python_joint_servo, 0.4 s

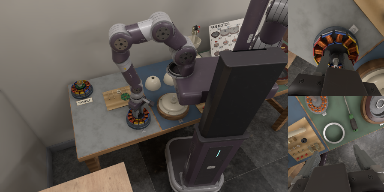R joints 40 -5 45 123 0 17 -40, 232 -333 248, 0 0 -100, 0 -100 0, 94. L joints 94 40 48 109 0 -17 -48, 46 405 62, 0 0 -100, 71 -70 0, 36. Torso joints 820. Base. Camera -665 403 967, 68 -3 -73, -8 -100 -3
right.servo_j([0.698, -0.092, 0.783, 2.155, 0.000, 0.297, -0.698])
right.gripper.move(0.094)
left.servo_j([1.635, 0.698, 0.834, 1.906, -0.002, -0.298, -0.842])
left.gripper.move(0.036)
torso.move(0.820)
base.move(0.000, 0.000, 0.000)

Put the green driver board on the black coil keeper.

right.servo_j([0.696, -0.092, 0.783, 2.155, -0.001, 0.298, -0.695])
left.servo_j([1.525, 0.539, 0.773, 2.024, 0.000, -0.197, -0.769])
